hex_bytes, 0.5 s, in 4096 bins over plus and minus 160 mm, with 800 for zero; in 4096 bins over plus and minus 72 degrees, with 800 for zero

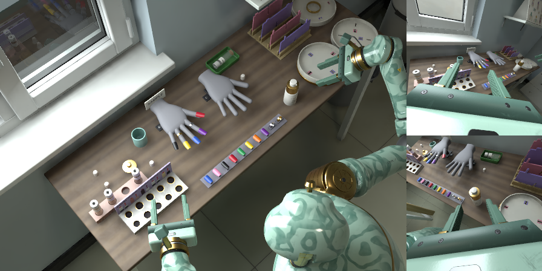R 316 1257 899, -72 69 12, 17 0 99, 54. L -129 1185 460, -14 23 96, 99 0 15, 66. Base. Camera 2164, -3 88 48, 100 4 0

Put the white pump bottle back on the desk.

done
